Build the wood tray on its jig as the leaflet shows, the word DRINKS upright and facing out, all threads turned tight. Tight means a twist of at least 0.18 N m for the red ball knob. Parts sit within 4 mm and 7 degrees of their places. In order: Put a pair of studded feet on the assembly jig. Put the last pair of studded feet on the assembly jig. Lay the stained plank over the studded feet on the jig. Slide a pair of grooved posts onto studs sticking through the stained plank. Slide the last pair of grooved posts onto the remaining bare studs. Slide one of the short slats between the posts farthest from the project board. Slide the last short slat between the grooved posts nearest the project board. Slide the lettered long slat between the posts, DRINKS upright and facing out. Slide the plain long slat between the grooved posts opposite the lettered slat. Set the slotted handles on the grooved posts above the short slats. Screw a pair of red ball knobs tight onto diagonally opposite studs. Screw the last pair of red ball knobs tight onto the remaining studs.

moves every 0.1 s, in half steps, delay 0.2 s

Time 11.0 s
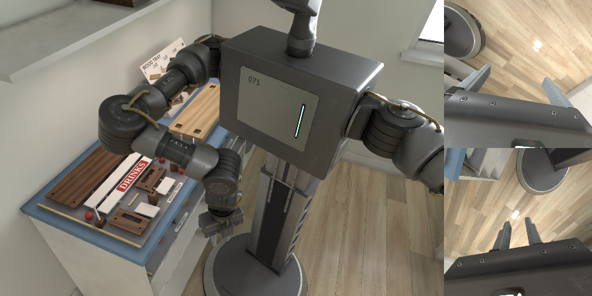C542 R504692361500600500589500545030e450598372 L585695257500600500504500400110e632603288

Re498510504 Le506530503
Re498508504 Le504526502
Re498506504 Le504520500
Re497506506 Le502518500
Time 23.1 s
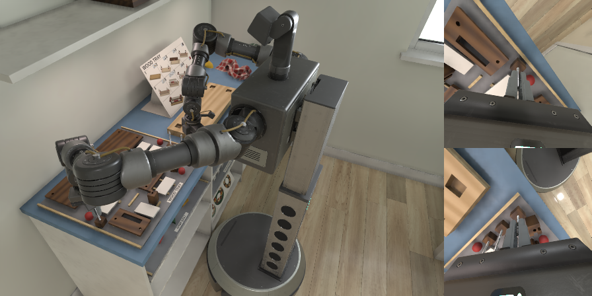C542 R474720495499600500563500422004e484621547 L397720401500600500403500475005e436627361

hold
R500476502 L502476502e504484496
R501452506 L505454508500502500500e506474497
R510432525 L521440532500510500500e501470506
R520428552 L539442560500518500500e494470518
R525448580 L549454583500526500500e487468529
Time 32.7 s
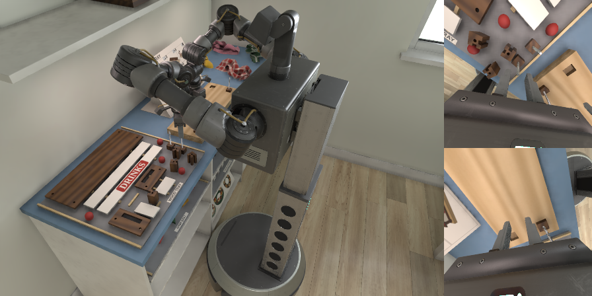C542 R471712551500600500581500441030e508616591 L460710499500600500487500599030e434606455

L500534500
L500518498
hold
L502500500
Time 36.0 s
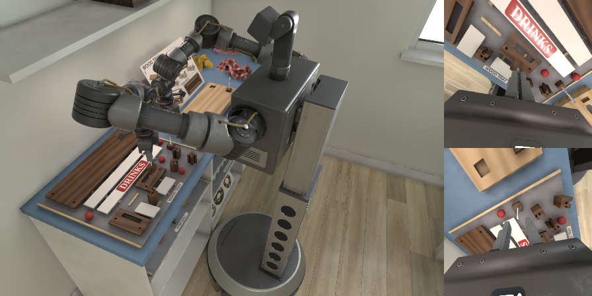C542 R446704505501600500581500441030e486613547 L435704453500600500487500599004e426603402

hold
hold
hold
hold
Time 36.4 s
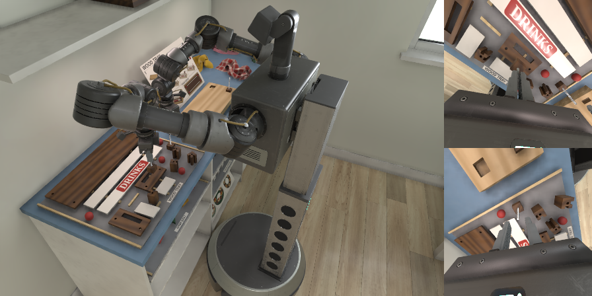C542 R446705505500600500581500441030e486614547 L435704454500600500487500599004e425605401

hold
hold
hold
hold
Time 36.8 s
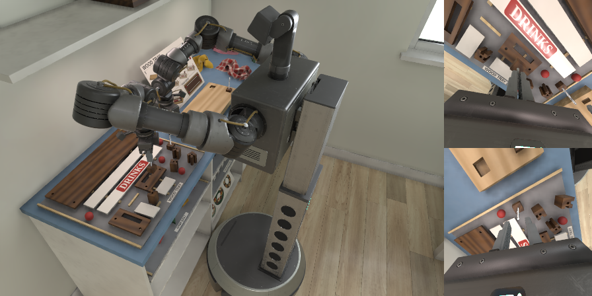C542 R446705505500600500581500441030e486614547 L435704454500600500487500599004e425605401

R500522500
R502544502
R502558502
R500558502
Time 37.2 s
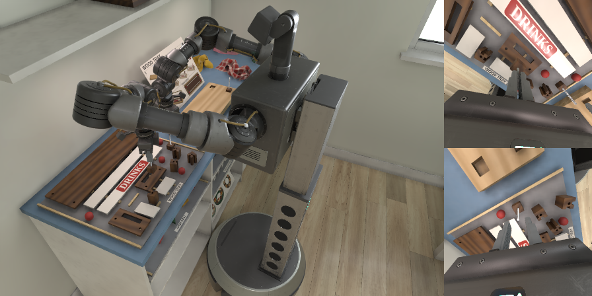C542 R446707505500600500581500441030e485615547 L435704454500600500487500599004e425605401

R500550500 L500500500
R502534500
R502516500
R502506500
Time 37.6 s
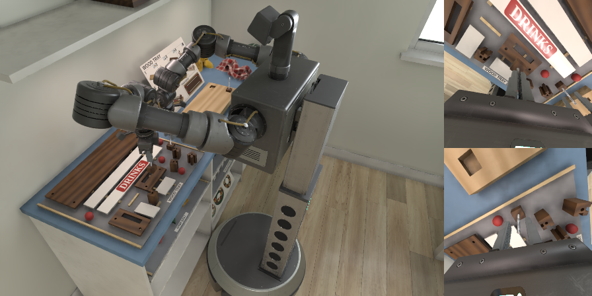C542 R446718505500600500581500441030e484623547 L435704454500600500487500599004e425605401

hold
R500500500500500500470
hold
hold
hold
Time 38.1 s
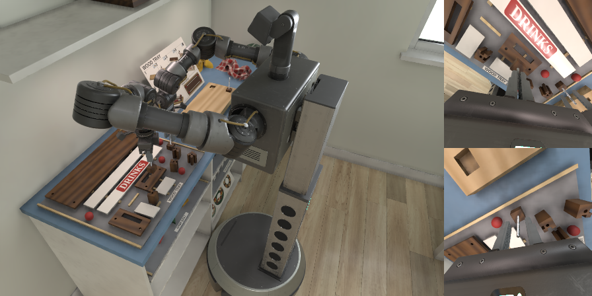C542 R446720505500600500581500441030e483625547 L435704454500600500487500599004e425605401

hold
hold
hold
hold
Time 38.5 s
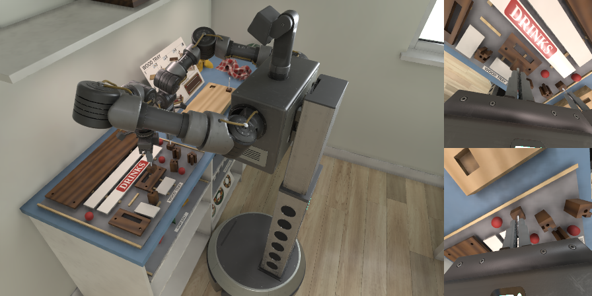C542 R446720505500600500581500441005e483625547 L435704454500600500487500599004e425605401

R500476500 L503482510
R502450504 L506466527
R510430525 L513474559
R520430552e526440548 L518494590
R527452581 L520506610
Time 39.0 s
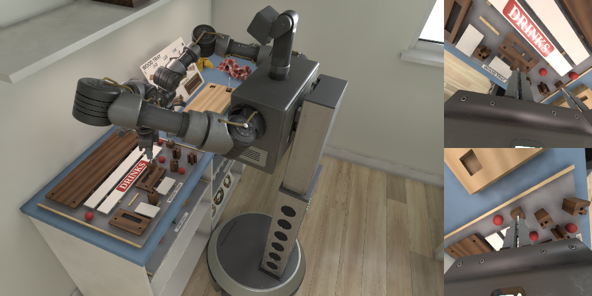C542 R446715506500600500581500441004e484622547 L435701456500600500487500599004e426602403

R531480601 L522508614
R535496605 L522508612e514504610
R537498606 L522508610e522504610
R539498604 L523508608
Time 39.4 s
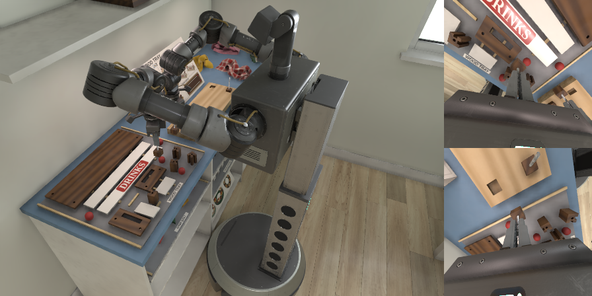C542 R450705517500600500581500441004e490613561 L439700474500600500487500599004e426602424

R539500606 L523506608
R537502606e556492575 L522506610502498500500
R537502606 L520508610
R537500606 L521508608
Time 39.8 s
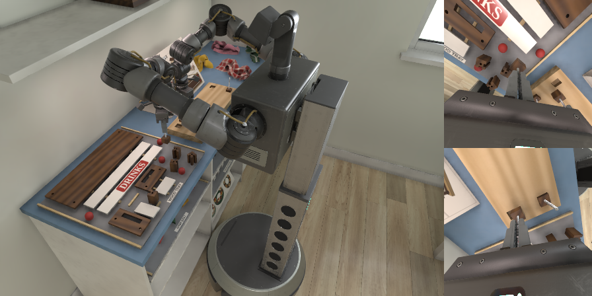C542 R458705542500600500581500441004e501612580 L444702500500600500487500599004e431604447

R537498606 L523508608
R535498603502502500500 L523506608
R537500606e564494550 L521510604
R537502606 L513520575
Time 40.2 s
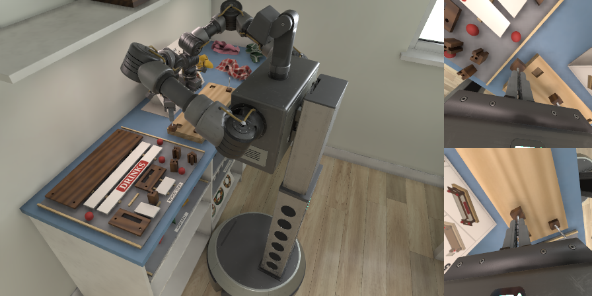C542 R466705564500600500581500441004e513611595 L448704523500600500486500599004e440609467

R537500606 L506528543
R537498604 L501520516
R535498603 L500508502
R535500603e550502526
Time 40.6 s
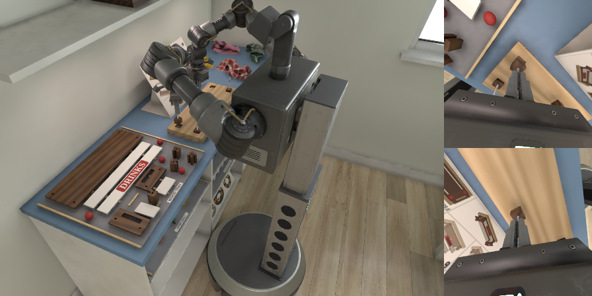C542 R473705584500600500580500440004e526611605 L451707539500600500486500599004e450615481

R537500604500502500500e544500522
R537500604e542514524
R535500603e538524523
R537502604e531518517
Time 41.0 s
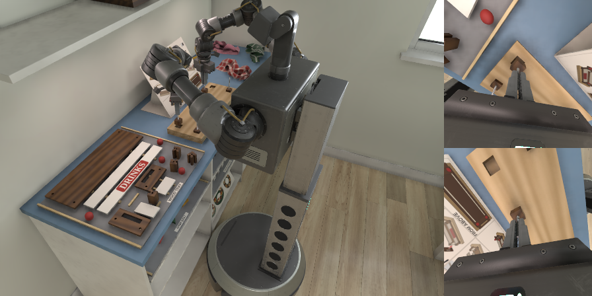C542 R480706606500600500580500440004e538612611 L451709540500600500486500599004e450616481

R534502597
R526514571
R514524541
R505520516
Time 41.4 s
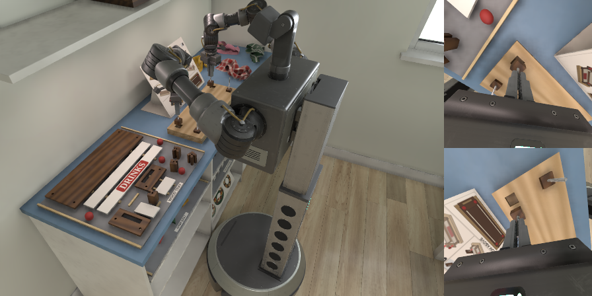C542 R488706630500600499580499440004e544616615 L451709540500600500486500599004e450616481

R500506504
hold
hold
hold
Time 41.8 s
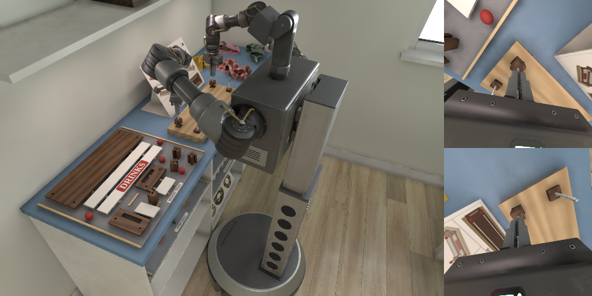C542 R490710636500600500580500440004e544618615 L451709540500600500486500599004e450616481

R500500500
hold
L500500500
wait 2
R500508498 L498508498500502500500
R500516498 L498516498500504500500e502504504
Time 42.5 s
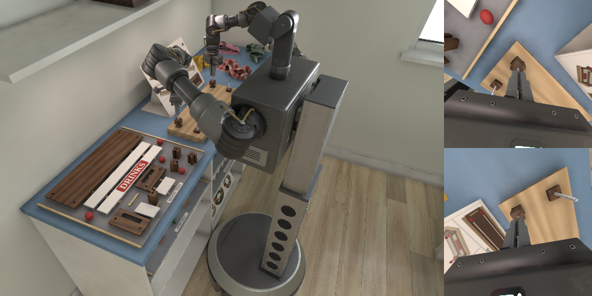C542 R490709636500600500580500440004e544618616 L451709540500600500486500599004e450616481

R502520500e500518504 L498520498
R500516500e500520504 L500518498
R502514500e502518504 L500516498
R500512500 L500512500
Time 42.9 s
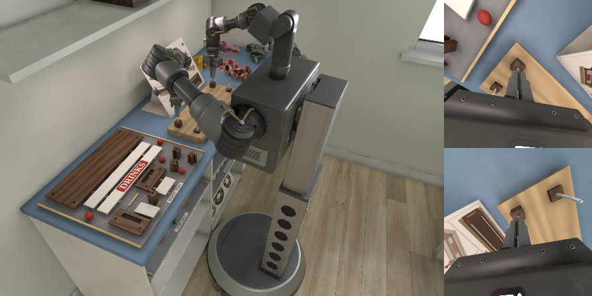C542 R490713636500600500580500440004e544620616 L451712539500600500488500599004e450617482

hold
L498502500500500502500
hold
hold
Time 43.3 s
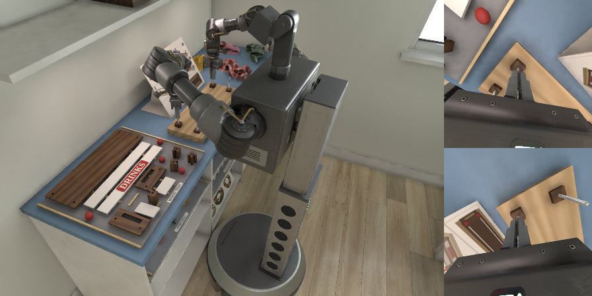C542 R490715636500600500580500440004e544623616 L451715539500600500488500599004e450619482

R500506498 L498506498
R500512498 L498512498
R500512500 L498512500
R500504500500500500526 L498506500500500500526
hold
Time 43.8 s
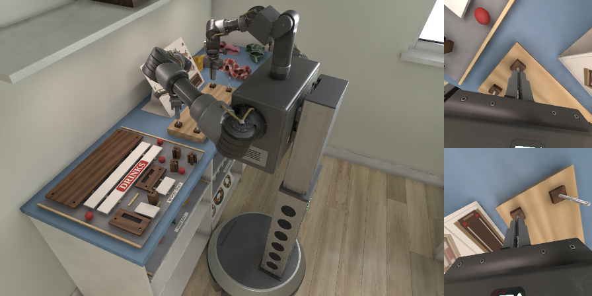C542 R491716636500600500580500440004e544624617 L451716539500600500488500599004e450619482

hold
hold
hold
hold
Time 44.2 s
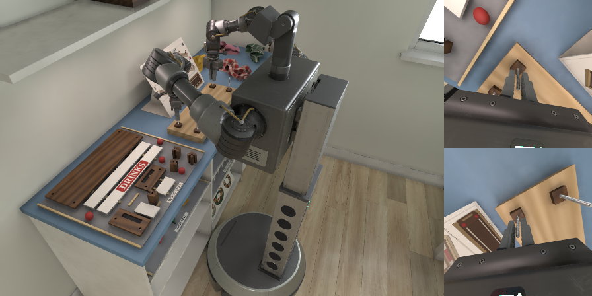C542 R491716636500600500580500440013e544624617 L451716539500600500488500599014e450620482

hold
hold
R498480500 L500480500
R498458500 L500458500
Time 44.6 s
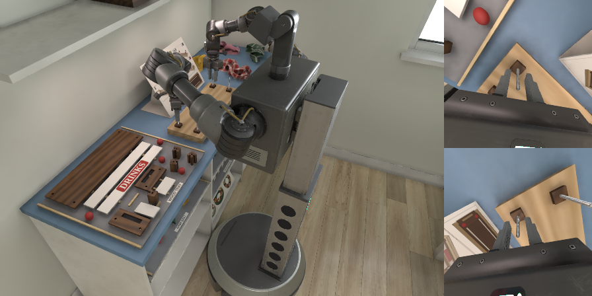C542 R491717636500600500580500440030e544624617 L451716539500600500488500599030e450620482

R500434498 L502434498
R502422498 L502422498
R500430498 L500430498
R500448498 L500448500
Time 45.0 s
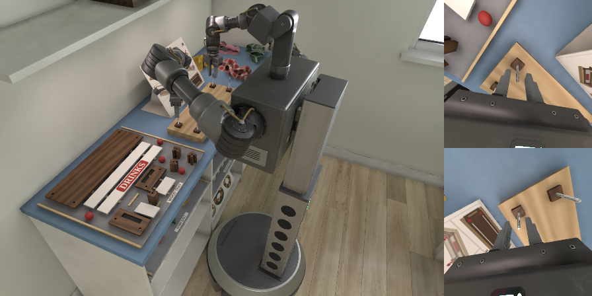C542 R490709636500600500580500440030e545620616 L451709539500600500488500599030e450615481

R500474500 L500474500
hold
hold
hold
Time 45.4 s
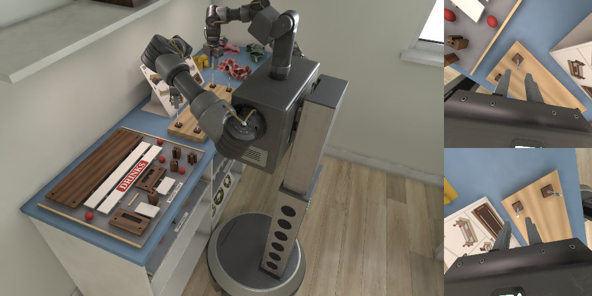C542 R490698636500600500580500440030e546614615 L451697539500600501488499599030e452607479

hold
B500500505
B500500519
R498500498 B500500535
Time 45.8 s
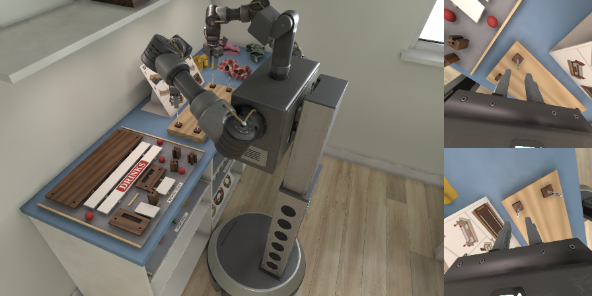C542 R490698636500600500580500440030e546614615 L451698539500600500488500599030e452607479

R494500495 B500500542
R494498495 L495500493 B500500536
L498500496 B500500518
R506500505 L506498505
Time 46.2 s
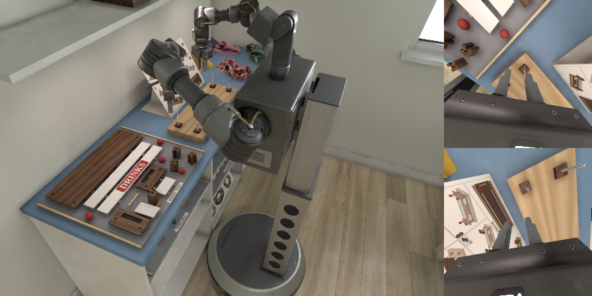C542 R473698628500600500586500448030e533614613 L444698528500600500478500598030e451607470

R509502507
hold
hold
hold
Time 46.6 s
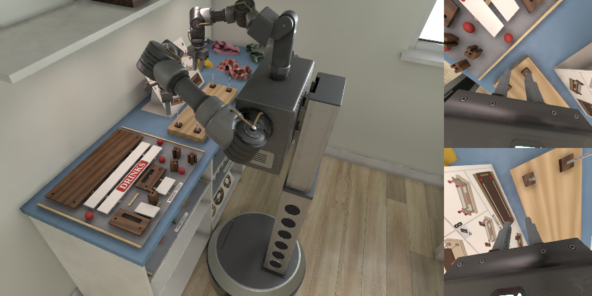C542 R471698627500600500586500450030e528614612 L443697527500600500476500597030e450608467

hold
hold
hold
R500478498 L495482493500498500490
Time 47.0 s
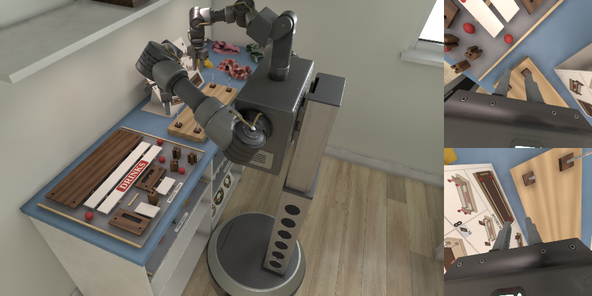C542 R470698626500600500586500450030e528614612 L443698526500600501476499597030e450608467

R493456491500500500490 L482470478502496500500
R473450466500498502500e490462481 L460478452504488500500
R453460438500498504500e474462474 L442502427506482501500
R439480420502498504500 L429516415506480501500
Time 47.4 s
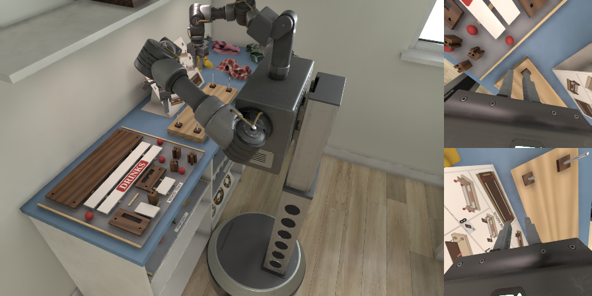C542 R470693626499600500586500450021e528612612 L440694524499600501474499597020e449605465

R431498414501498506500 L427520415506480501500
R431508414499496506500 L429518417506478503500
R435508416497496506500 L433518418506478503500
R433506414499496506500 L431516416506478501500e467510415
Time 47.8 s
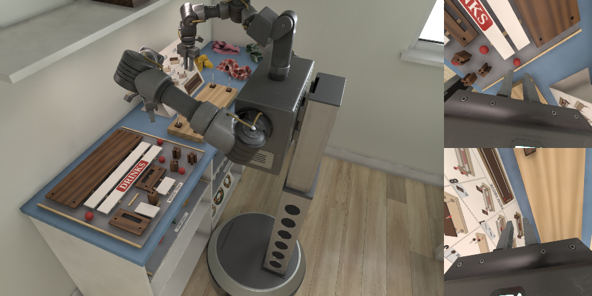C542 R457689609496600500587504451020e521607606 L426697506499600506460494592020e438606447

R433506412499498506500 L431516416506480501500
R431506412499498506500e448502455 L429516415506480503500
R431508416499496508500e446502451 L429518415504480502500
R431508416499496508500 L429518415504478500500
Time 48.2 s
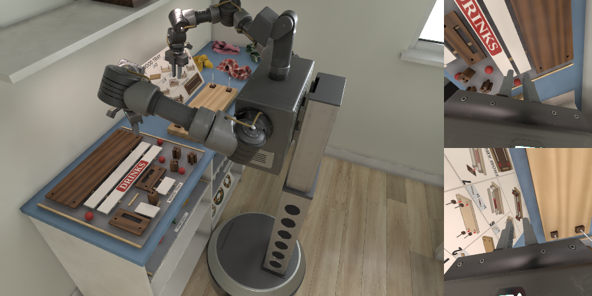C542 R443691591492600500588507453020e510609599 L412700489496599510447490584020e431609429

R433508414499498506500 L431516418506478501500
R433506414499498506500 L431516416506480503500
R433506414499496506500 L431518416506480503500
R433506414499496508500 L429518415506478503500e497518440
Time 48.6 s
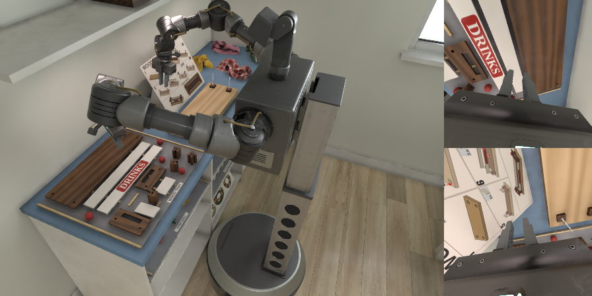C542 R429692573488599499589511455020e498610587 L397704472494599513435486574020e428613413

R433506414499498508500 L429518417506478503500e498518450
R433508414499498506500 L429516417506480503500e500518452
R433508414499496506500 L431516416506480501500
R431508414501496508500 L429516415506478503500
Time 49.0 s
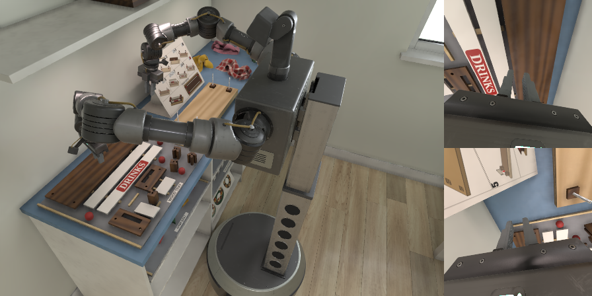C542 R415694555483599499589515457020e487613572 L382708454490598516424483563020e427617400

R433516416501498508500 L429518415506478503500e499540464
R440536425499498508500 L429518415506478503500
R451562438499496508500 L429518415506480503500
R467584461499496508500 L431516420506480503500
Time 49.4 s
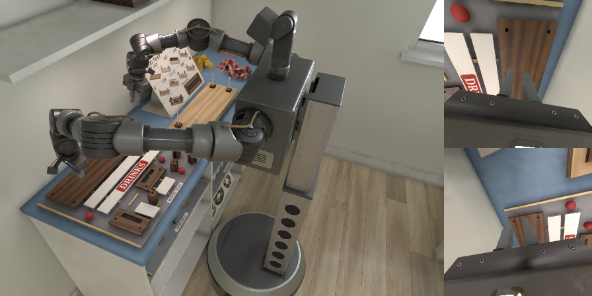C542 R401697537479598498589519459020e478618552 L368711436487597518416479550020e427623392

R481594482499496508500 L434516424506480503500
R492582499499498506500 L453526444504482502500
R498560502 L475530470502486502500
R502530502500500504500 L489522489
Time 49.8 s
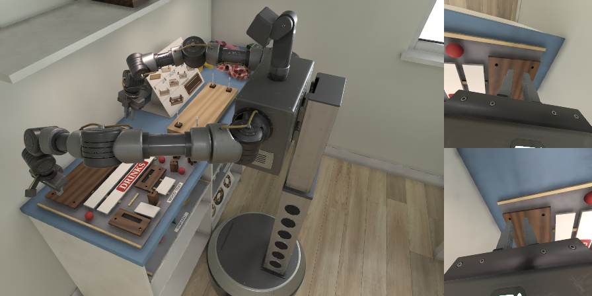C542 R395714529474597497589523461020e474632540 L354715419483596521410477536020e426631391

R502510500
L502500500500500500500
hold
L500500500
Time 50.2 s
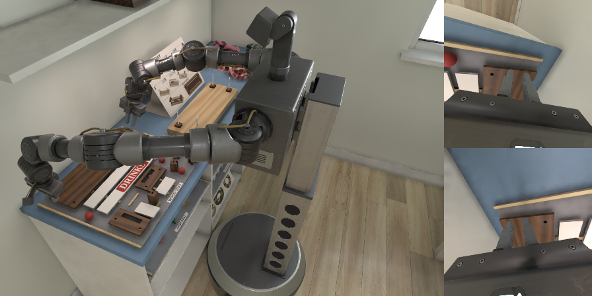C542 R395720530472596497589525461020e474637542 L352719417482596520408476532020e425635393

hold
hold
hold
hold
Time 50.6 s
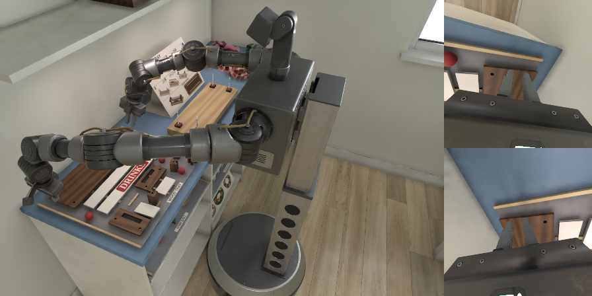C542 R395720530472596497589524461020e474637542 L352719417482596520408476532020e425635393

hold
R500516500 L500514502
R500530500502498498500 L498530502
R500538500 L498538502
R500536500 L500536502
R500532500 L502534502
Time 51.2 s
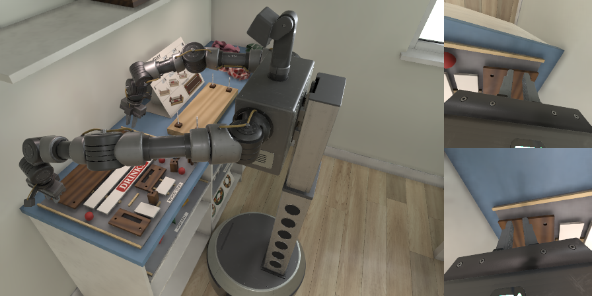C542 R395723530473596497589524462020e474640541 L352722417482596520408476532020e425638394

R502530500 L502530502
R502528500 L500528500
R500526500 L500526500
R498518498 L500516502
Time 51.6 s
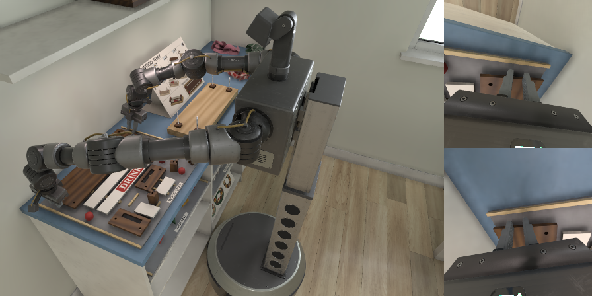C542 R395730530473596498589524462020e473645538 L351729417482596520408476532020e425643396

R498506496 L502506504
R499500494 L503500508
R497502492 L505500510
R497502490 L503500510
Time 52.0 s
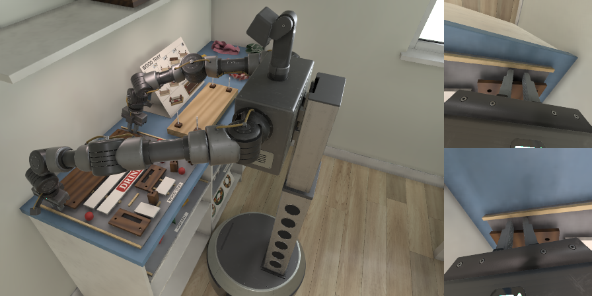C542 R395733529473596498589524462020e474648536 L351733418482596520408476532020e425646397

R495500488 L505500512
R495500486
hold
hold
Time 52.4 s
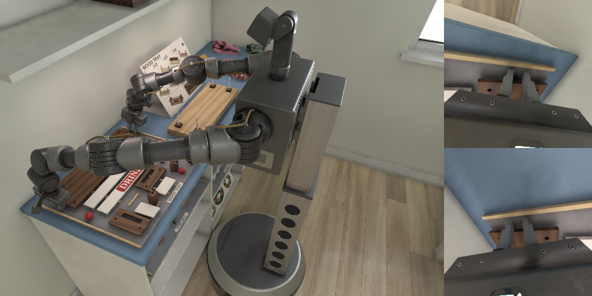C542 R394733529473596499589524462021e474649534 L352733418481596519408476532020e425645397

R497486486 L503486514
R497470486 L503468514
R495448486 L503446514
R499432486 L507432515
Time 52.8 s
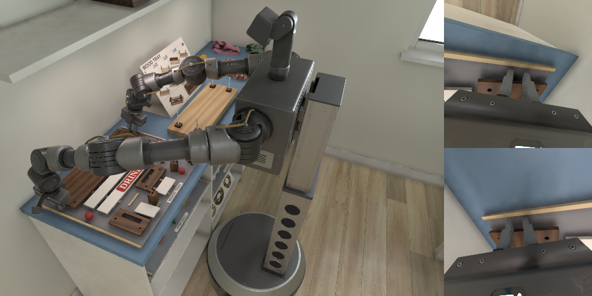C542 R394733529474596499589524462021e473648534 L352732418481596519408476532020e425644396

R505424486 L513426515
R515426487 L523426516e507440462
R537436491e515430576 L543434518e515440443
R559444493 L564444522e522450428
